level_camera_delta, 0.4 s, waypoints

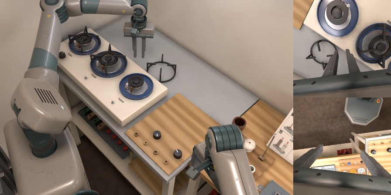R 175 861 378, 0 100 0, -44 0 90, 128. L -36 991 1099, -1 100 -1, -100 -1 8, 25. Base. Camera 1135, 0 77 64, 100 0 0

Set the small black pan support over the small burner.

R501500499500500500500 L652548514501504498500 B500500500
